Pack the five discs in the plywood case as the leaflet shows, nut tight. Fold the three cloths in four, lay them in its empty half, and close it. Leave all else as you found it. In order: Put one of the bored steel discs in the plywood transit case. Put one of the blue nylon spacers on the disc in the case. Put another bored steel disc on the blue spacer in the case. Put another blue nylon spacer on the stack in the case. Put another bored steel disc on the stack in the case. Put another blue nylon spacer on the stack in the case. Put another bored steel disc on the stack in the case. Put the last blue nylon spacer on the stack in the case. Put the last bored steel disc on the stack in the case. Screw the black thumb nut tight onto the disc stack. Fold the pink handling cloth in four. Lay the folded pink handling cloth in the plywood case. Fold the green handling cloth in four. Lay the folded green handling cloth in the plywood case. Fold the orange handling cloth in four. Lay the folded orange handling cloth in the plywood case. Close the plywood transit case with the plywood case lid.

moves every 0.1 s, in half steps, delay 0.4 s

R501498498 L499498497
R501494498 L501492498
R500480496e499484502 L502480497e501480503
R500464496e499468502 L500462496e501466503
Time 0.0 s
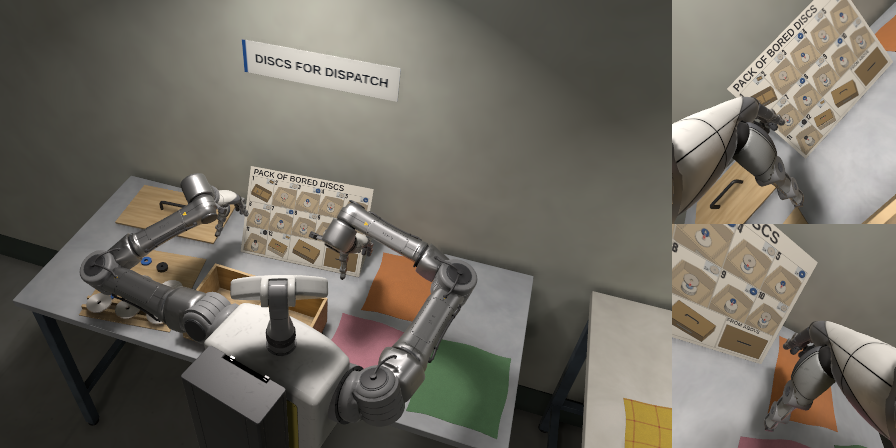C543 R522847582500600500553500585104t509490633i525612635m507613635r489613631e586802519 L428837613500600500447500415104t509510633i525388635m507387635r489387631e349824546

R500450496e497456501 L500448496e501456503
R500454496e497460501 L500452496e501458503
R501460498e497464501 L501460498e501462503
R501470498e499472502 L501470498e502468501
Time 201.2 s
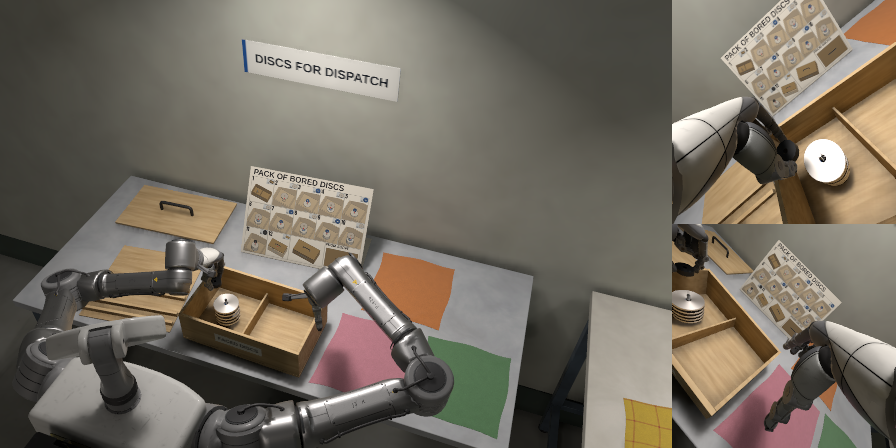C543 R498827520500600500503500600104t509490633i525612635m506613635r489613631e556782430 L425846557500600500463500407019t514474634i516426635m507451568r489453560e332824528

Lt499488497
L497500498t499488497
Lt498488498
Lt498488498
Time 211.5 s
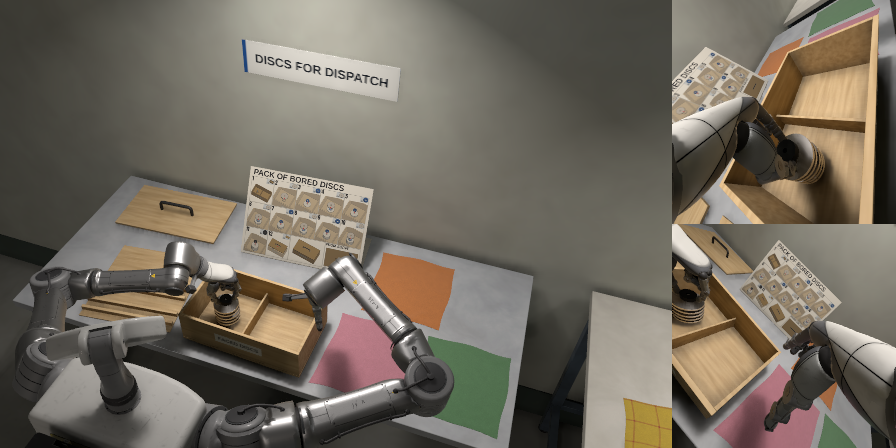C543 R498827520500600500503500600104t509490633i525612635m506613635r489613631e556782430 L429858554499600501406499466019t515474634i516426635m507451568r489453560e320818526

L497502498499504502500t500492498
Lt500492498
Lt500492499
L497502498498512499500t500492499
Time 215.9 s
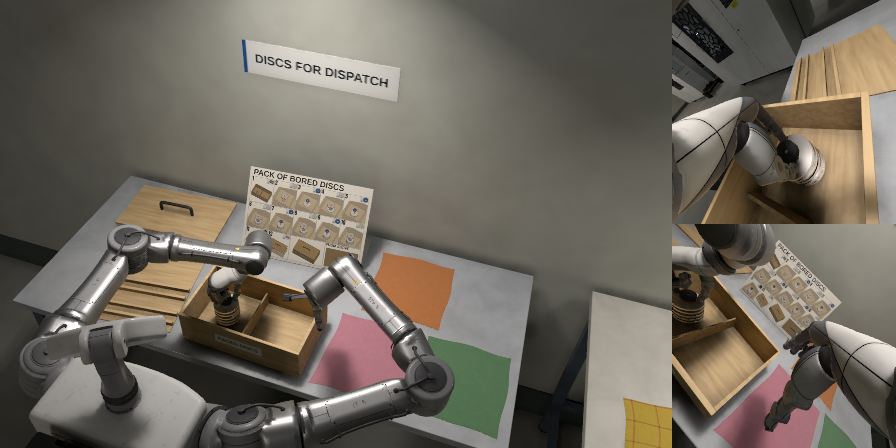C543 R498827520500600500503500600104t509490633i525612635m506613635r489613631e556782430 L428859554499600501595501531026t514479634i516423635m507451568r489453560e374790536

Lm500500506r500501506
Lm500501506r500500504
Lm500501505
L498498499500498500500m500500502
L498498499501480498500m500500501r500500501
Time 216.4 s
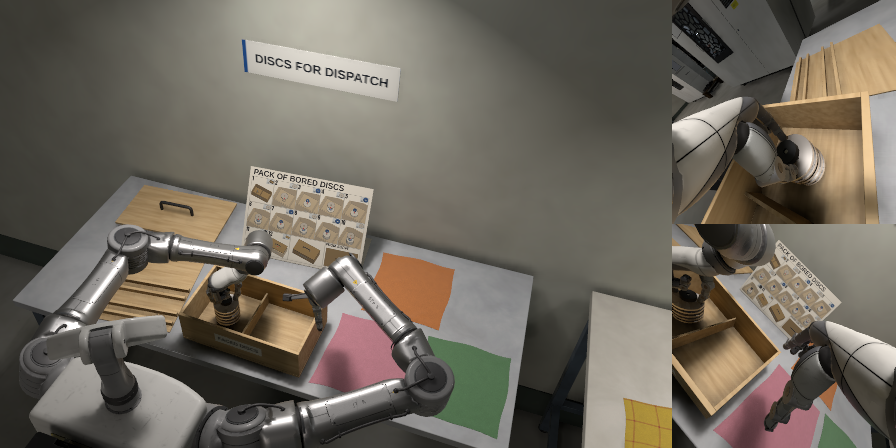C543 R498827520500600500503500600104t509490633i525612635m506613635r489613631e556782430 L428859554499600501595501531027t514479634i516420635m507452574r489457568e374790536

L498498499501454498500
L497500498501440498500
L499500497500438500500
L499498497500438500500
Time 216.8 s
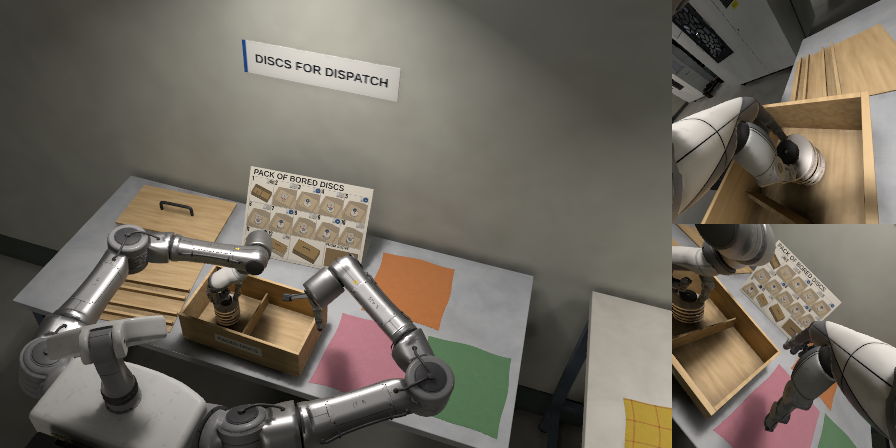C543 R498827520500600500503500600104t509490633i525612635m506613635r489613631e556782430 L428859554498600501594501533027t514479634i516420635m507453580r489456571e374790536

L497498498501436498500
L497498498501436498500
L497498498501438498500
L497498498501438498500
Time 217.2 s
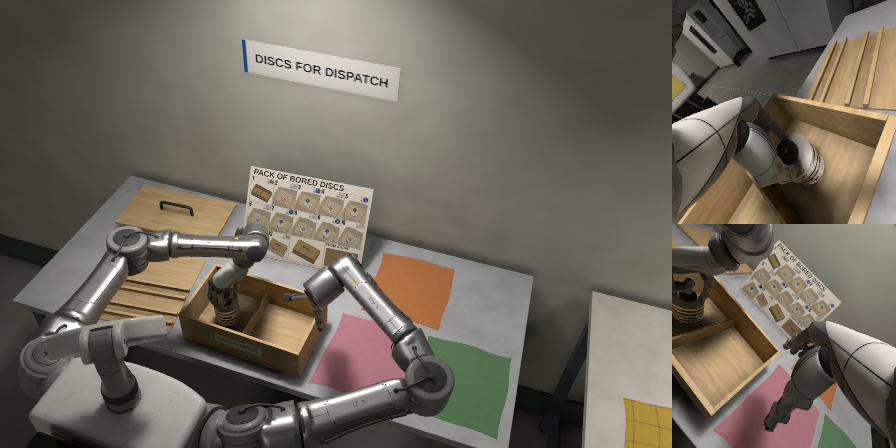C543 R498827520500600500503500600104t509490633i525612635m506613635r489613631e556782430 L429859554498600501572500569027t514479634i516420635m507453580r489456571e372793536

L497498498501438498500
L497498498499438497500
L497498498499438497500
L496500500502438497500
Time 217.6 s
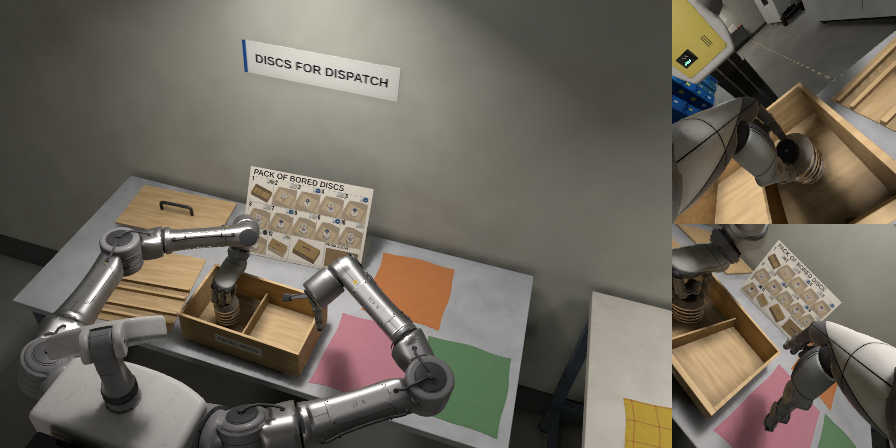C543 R498827520500600500503500600104t509490633i525612635m506613635r489613631e556782430 L429859554498600502533499594027t514479634i516420635m507453580r489456571e365794537

L496498500502436497500
L497498498501436498500
L497498498501438498500
L497500498502438497500
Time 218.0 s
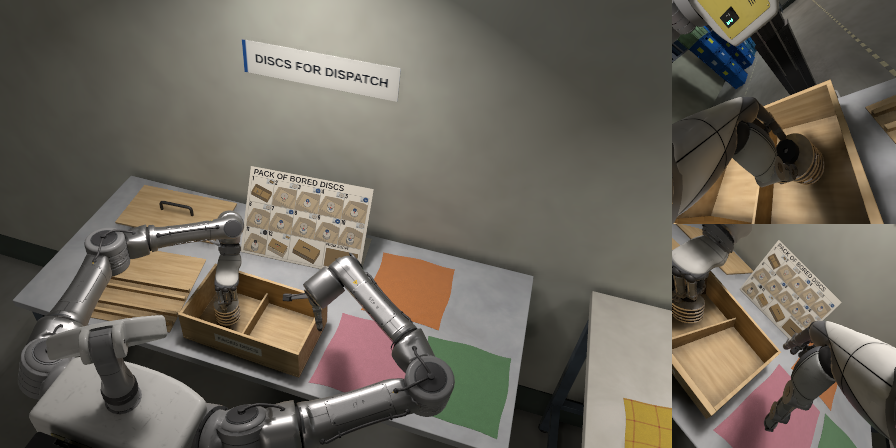C543 R498827520500600500503500600104t509490633i525612635m506613635r489613631e556782430 L429859554497600501488499599027t514479634i516420635m507453580r489456571e354795538

L498498499502438497500
L498498499502436497500
L499500497502436497500
L498500496502438497500
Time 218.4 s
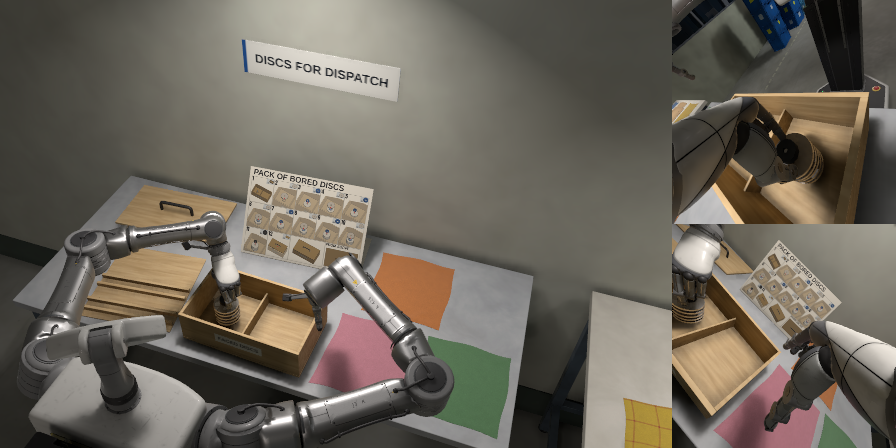C543 R498827520500600500503500600104t509490633i525612635m506613635r489613631e556782430 L428859554497600501449498586027t514479634i516420635m507453580r489456571e344796537

L498498496502438497500
L498498496504438498500
L498498496504438498500
L498500496502440497500
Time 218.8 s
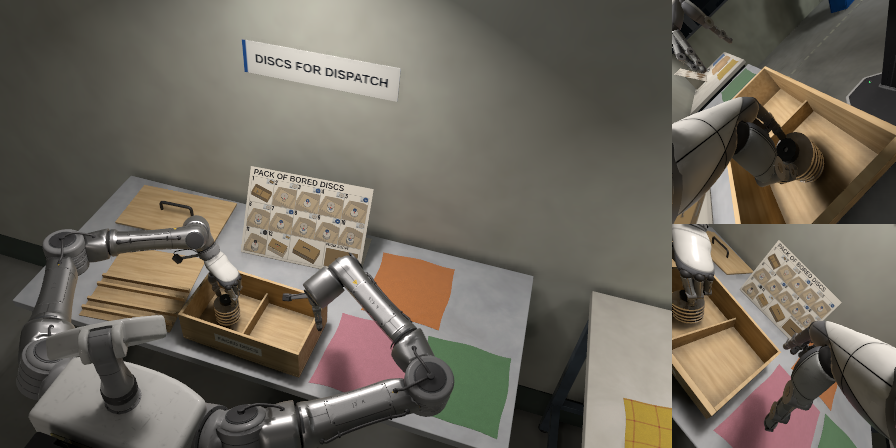C543 R498827520500600500503500600104t509490633i525612635m506613635r489613631e556782430 L429859554497600501413497549027t514479634i516420635m507453580r489456571e329794534

L500500496501442498500
L500500496503444499500
L499498497504456498500
L499498497504478498500
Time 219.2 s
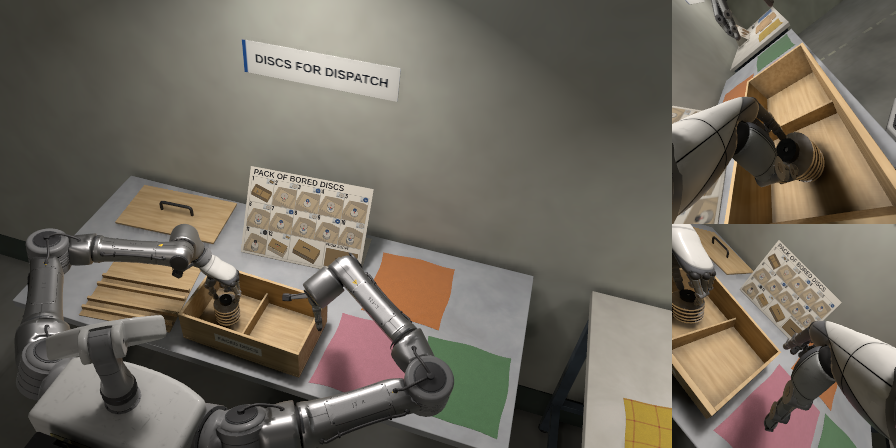C543 R498827520500600500503500600104t509490633i525612635m506613635r489613631e556782430 L428858554498600501400498505027t514479634i516420635m507453580r489456571e321792532

hold
L499500497
hold
hold
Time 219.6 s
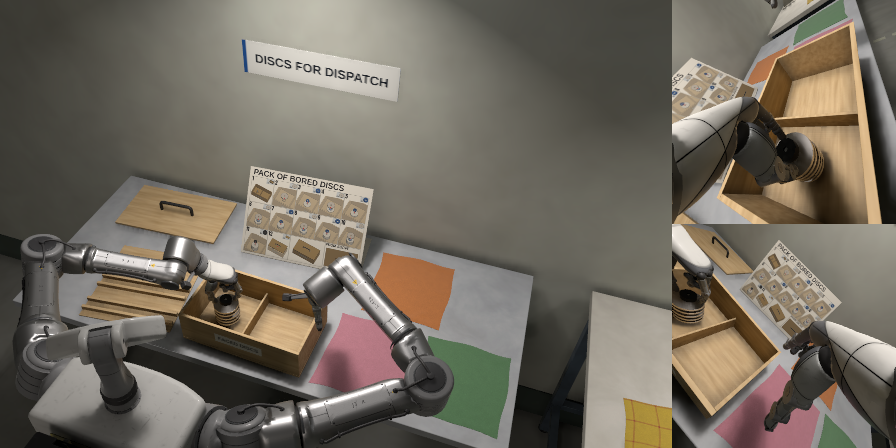C543 R498827520500600500503500600104t509490633i525612635m506613635r489613631e556782430 L429858554498600500405499469027t514479634i516420635m507453580r489456571e318797531

L499498497
hold
hold
L499498497t501497500i500503500
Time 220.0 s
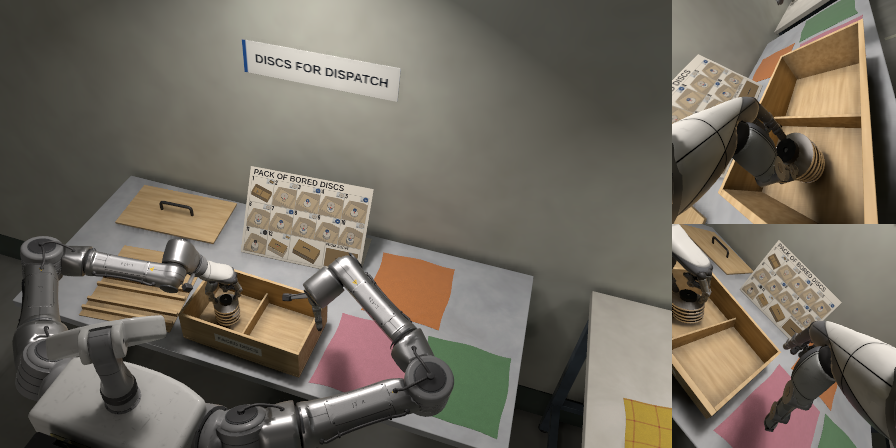C543 R498827520500600500503500600104t509490633i525612635m506613635r489613631e556782430 L429859554498600501405499469027t514479634i516420635m507453580r489456571e318797531

Lt501495500i500504500
Li500504500
L498498499t501496500i500504500
Lt501497500i500504500
Lt500501500i500499500
Lt500497499i500504499m500500499r500500499
Lt501492498i501508498m500500497r500500497
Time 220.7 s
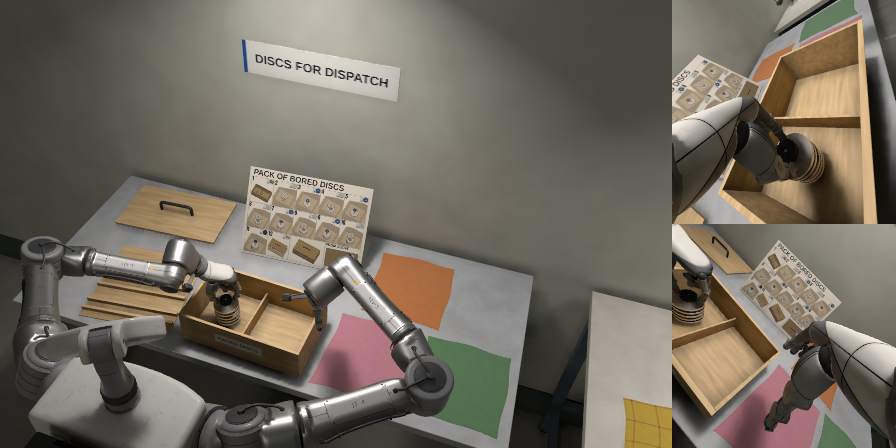C543 R498827520500600500503500600104t509490633i525612635m506613635r489613631e556782430 L429859554498600501405499469020t514475634i516424635m507453580r489456571e318797531

Lt501492499m500500496
Lt501493499r500500497
Lt500493499m500500497r500500497
Lt500493499m500500497r500500497
Lt500493499m500500497r500500497
Lt500493499m500500497r500499497
hold
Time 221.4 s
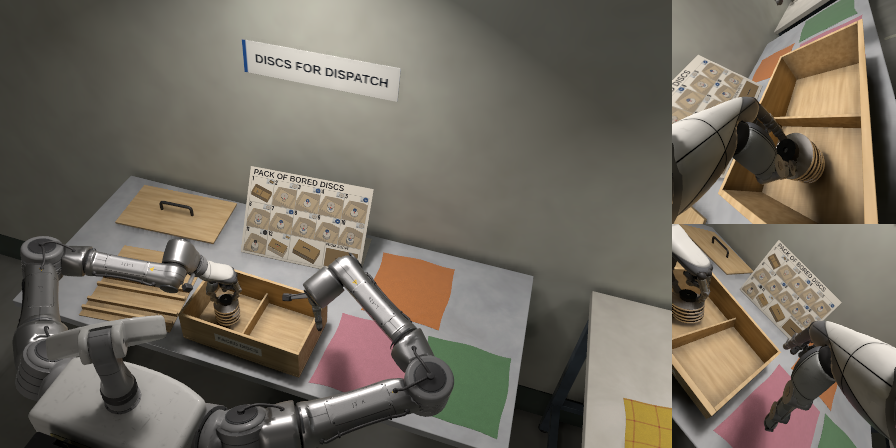C543 R498827520500600500503500600104t509490633i525612635m506613635r489613631e556782430 L429859554498600501405499469018t515474634i517425635m507453576r489456568e318797531

Lt500493499m500500497r500499497
hold
Lt500493499m500499497r500499498
hold
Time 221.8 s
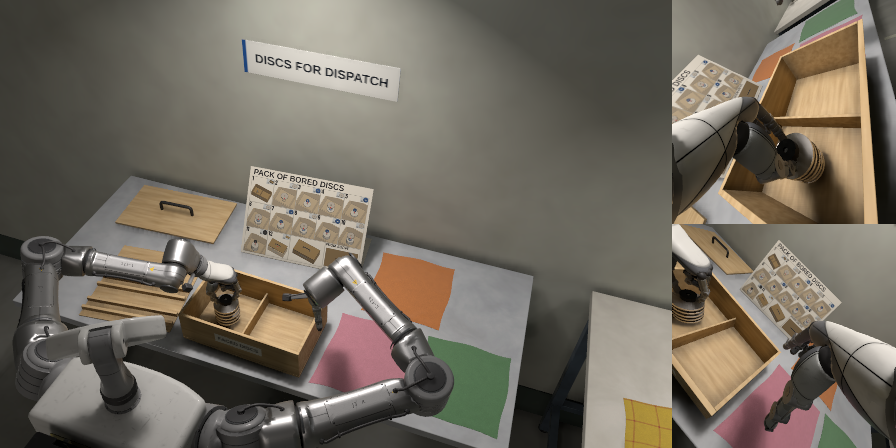C543 R498827520500600500503500600104t509490633i525612635m506613635r489613631e556782430 L429859554498600501405499469018t515473634i517425635m507453572r489456564e318797531

hold
L498498499500510500500
L498498499499526502500
L498500499499538502500
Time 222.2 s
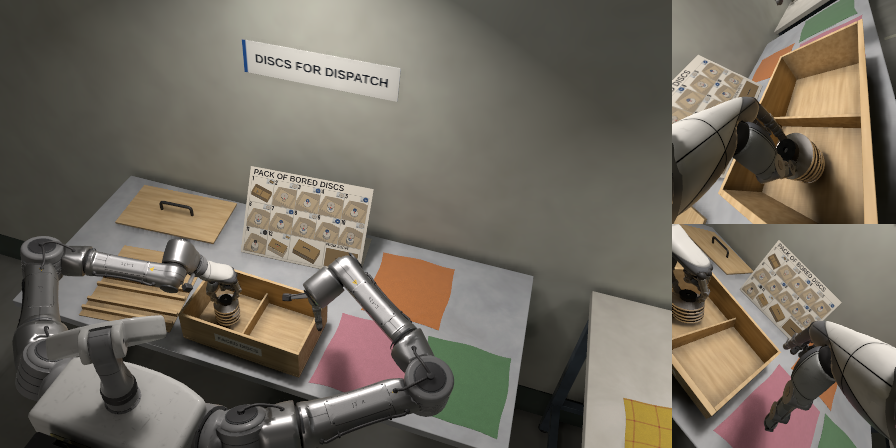C543 R498827520500600500503500600104t509490633i525612635m506613635r489613631e556782430 L429859554498600501405499469019t515473634i517425635m507452569r489455561e318797531

L498498499498542499500
L498498499498542499500
L498498499500544500500
L499498497499548502500
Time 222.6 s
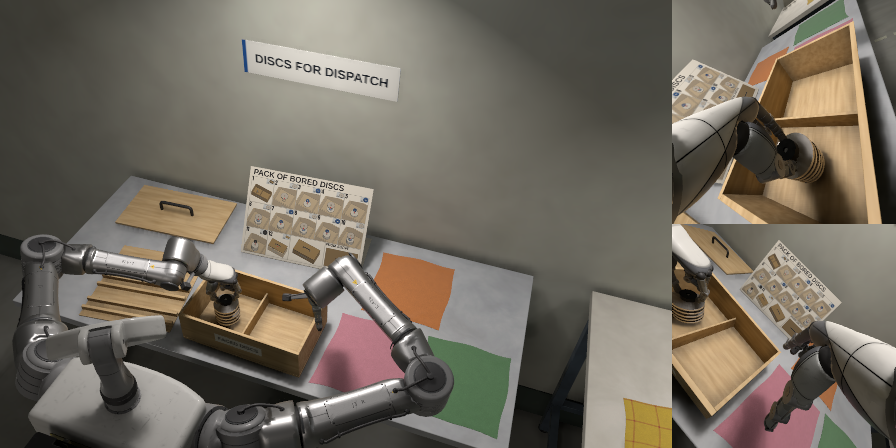C543 R498827520500600500503500600104t509490633i525612635m506613635r489613631e556782430 L429859554498600501402498481019t515473634i517425635m507452568r489454561e320793532

L499498497499552502500
L499498497497554501500
L499498497497558501500
L499498497497564501500
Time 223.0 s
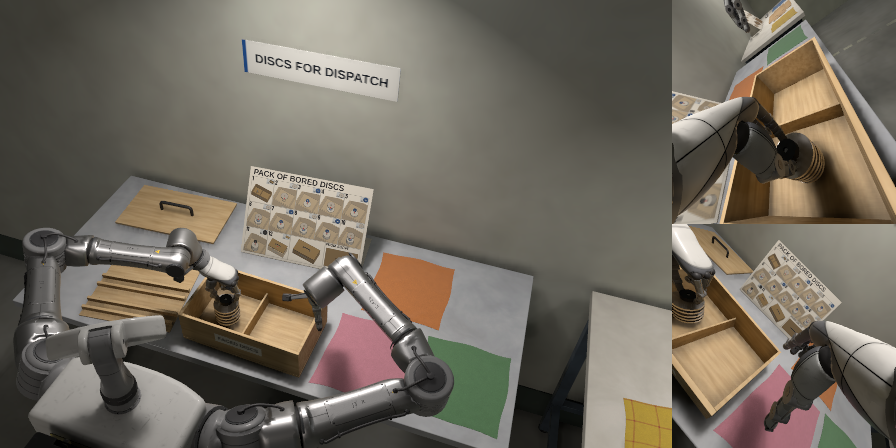C543 R498827520500600500503500600104t509490633i525612635m506613635r489613631e556782430 L429859554498600502401498513019t515473634i517424635m507452568r489454561e323791533

L499498497499568502500
L499498497499570502500
L499498497499570502500t500493498r499499499
L499498497499570502500
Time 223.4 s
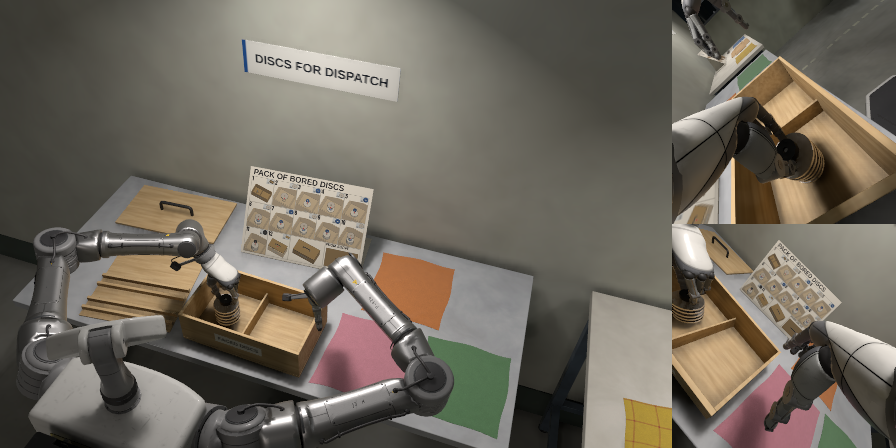C543 R498827520500600500503500600104t509490633i525612635m506613635r489613631e556782430 L429859554498600501414498551019t515473634i517425635m507452568r489454561e332794535

L499498497499570502500
L499498497498570503500
L499498497498570503500
L499498497501570503500
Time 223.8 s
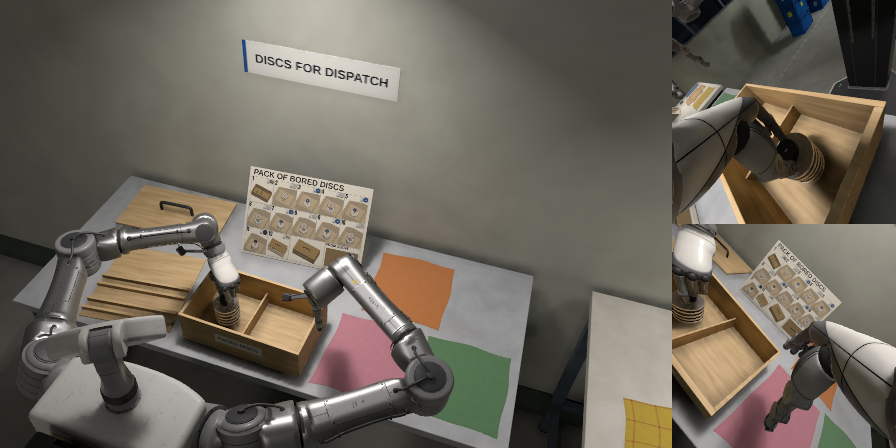C543 R498827520500600500503500600104t509490633i525612635m506613635r489613631e556782430 L429859554499600502450498586019t515474634i517425635m507452568r489454560e345797537

L499498497501570503500
L497498498501570503500
L497498498501550503500
L497498498501522503500
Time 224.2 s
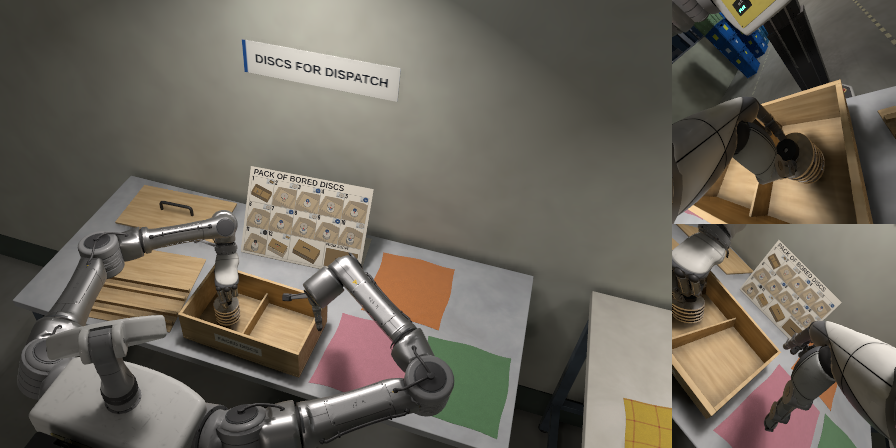C543 R498827520500600500503500600104t509490633i525612635m506613635r489613631e556782430 L429859554500600501498499600019t515474634i517425635m507452568r488453560e359798537

hold
L497498498
Lt500494499e507542492
Lt500497500i500503500
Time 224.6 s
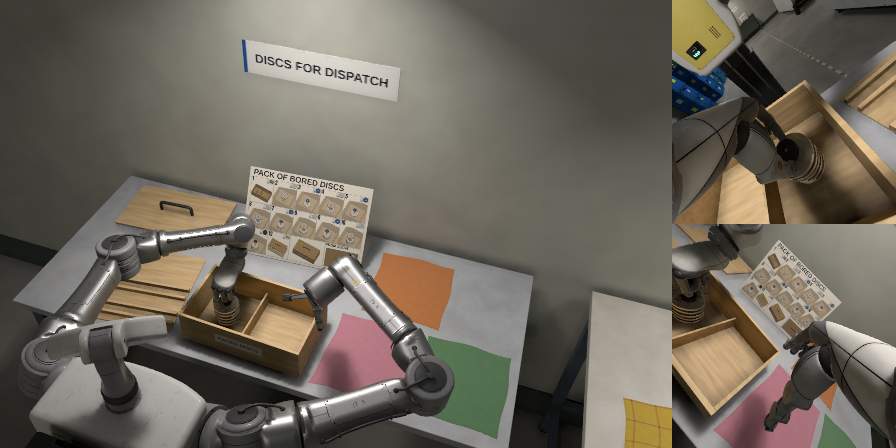C543 R498827520500600500503500600104t509490633i525612635m506613635r489613631e556782430 L429859554499600501538499592019t515473634i517425635m507452568r488453560e367798536

Lt500501500i500500499
Li500499500
Lt500501500
Li500499500
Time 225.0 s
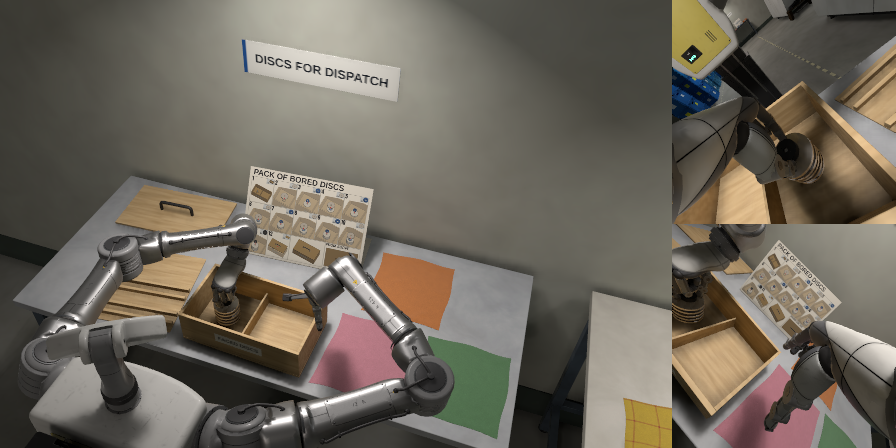C543 R498827520500600500503500600104t509490633i525612635m506613635r489613631e556782430 L429859554499600501539499592019t515474634i517425635m507452568r488453560e367803536

Lt500502500i500498500
hold
Lt500502500m500500501r500500501
Lt500502500i500499500m500501506r500502505
Li500498500r500501505
Lm500500507r501501506
Lt500501500m500500506r501501506
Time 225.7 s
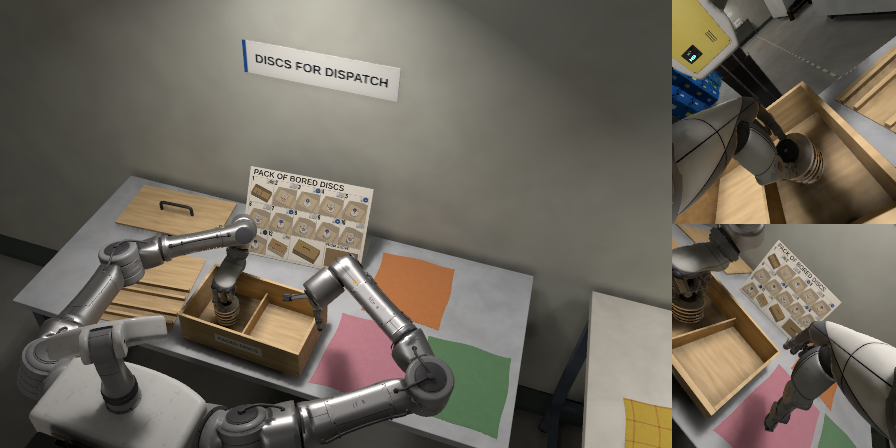C543 R498827520500600500503500600104t509490633i525612635m506613635r489613631e556782430 L429859554499600501539499592024t514477634i516422635m507452568r488453560e367803536

Lm500500505
Lm500500503r500501504
Lt500499500i500499500m500500502
Lt501496500i500502500
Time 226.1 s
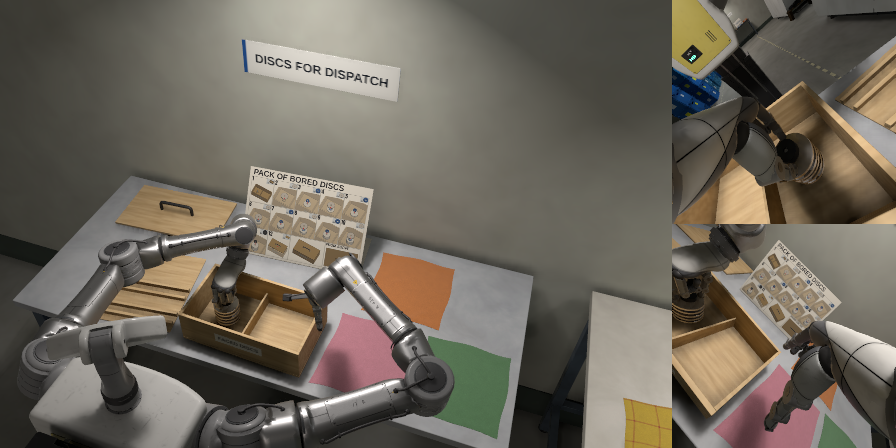C543 R498827520500600500503500600104t509490633i525612635m506613635r489613631e556782430 L429859554499600501539499592026t514478634i516420635m507453577r489455568e367803536

Lt501495500i500503500
hold
Lt501496500i500503500
Lt500501500i500503500
hold
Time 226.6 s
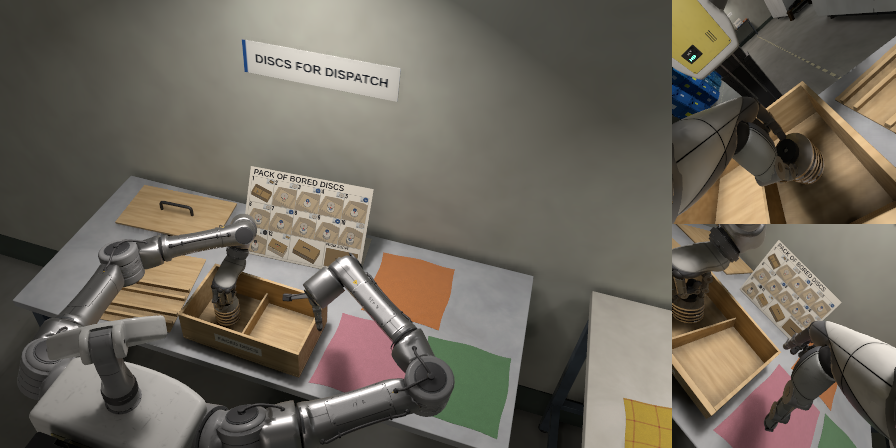C543 R498827520500600500503500600104t509490633i525612635m506613635r489613631e556782430 L429859554499600501539499592024t514477634i516420635m507453580r489456571e367803536

Li500503500
Lt500497500i500501500
Lt500492499i500505499m500500497r500500498
Lt501491499i501506499r500500497
Lt501491498i501507499m500500496r500500497
Lt501491498m500500497r500500497
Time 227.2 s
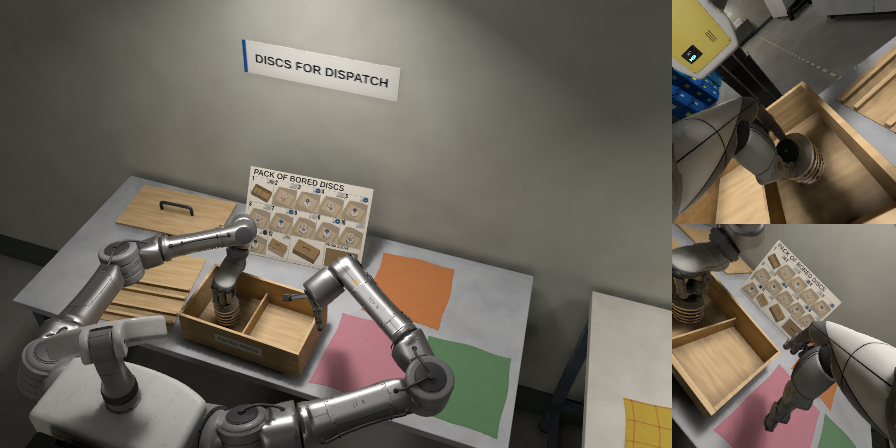C543 R498827520500600500503500600104t509490633i525612635m506613635r489613631e556782430 L429859554499600501539499592020t514475634i517424635m507453580r489456571e367803536

Lt500491498m500500497r500500497
Lt500491499m500500497r500500497
Lt500491499m500500497r500500497
hold
Lt500491498m500500497r500499497
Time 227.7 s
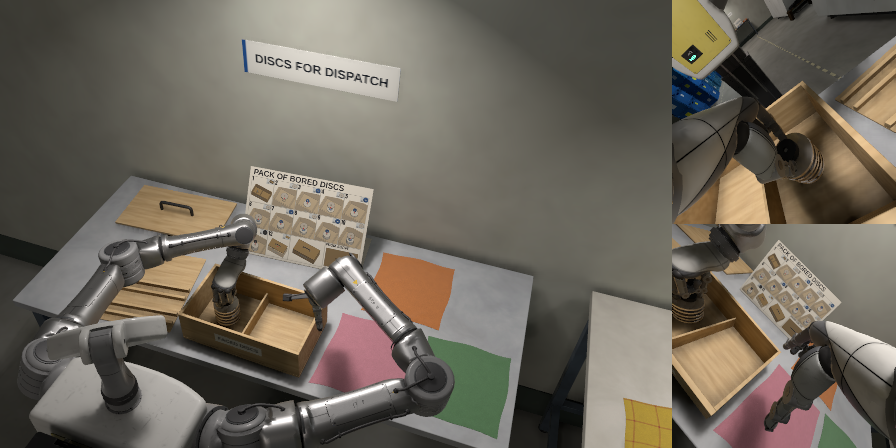C543 R498827520500600500503500600104t509490633i525612635m506613635r489613631e556782430 L429859554499600501539499592018t515473634i517425635m507453575r489456567e367803536

hold
Lt500491498m500500497r500499498
hold
Lt500491498m500499498r500499498
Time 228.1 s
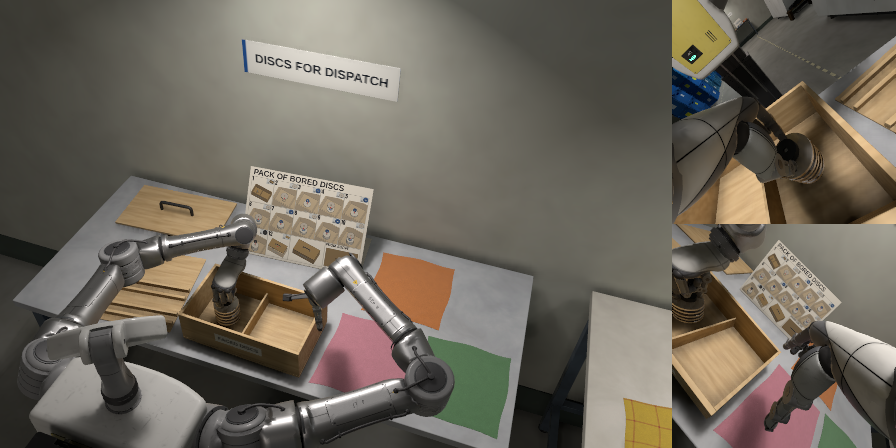C543 R498827520500600500503500600104t509490633i525612635m506613635r489613631e556782430 L429859554499600501539499592018t515473634i517425635m507453572r489456564e367803536

L497498498500504500500
L497498498500516500500
L498498496500526500500
L499498497500532500500
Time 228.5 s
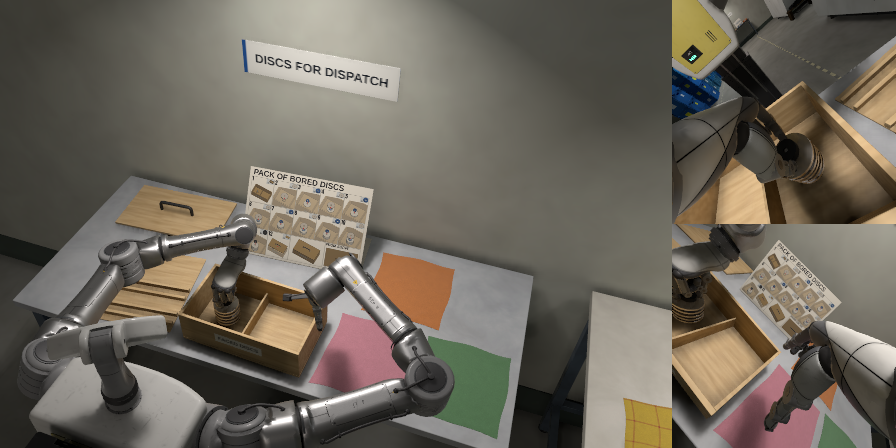C543 R498827520500600500503500600104t509490633i525612635m506613635r489613631e556782430 L429859554499600501539499592018t515473634i517425635m507453568r489455561e367803536

L498498499500532500500
L498498499500532500500
L497498498500532500500
L497498498499532502500
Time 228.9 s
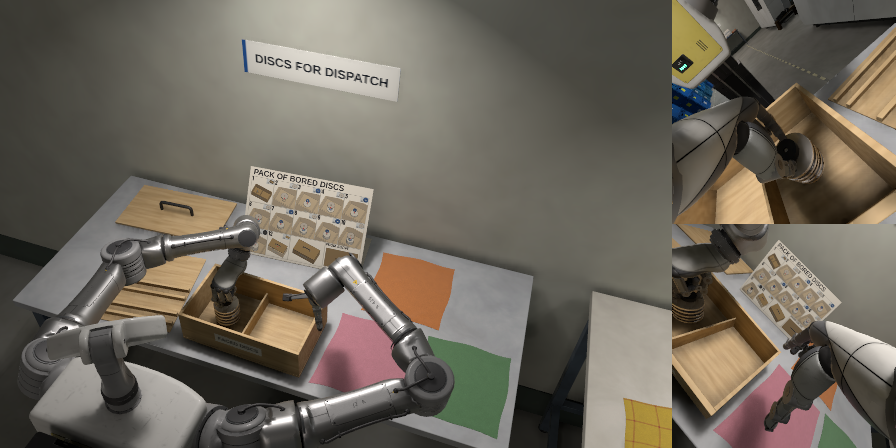C543 R498827520500600500503500600104t509490633i525612635m506613635r489613631e556782430 L429859554499600501553500585019t515473634i517425635m507452568r489454560e369800536

L497498498499532502500
L497498498500530500500
L497498498500530500500
L497498498500532500500
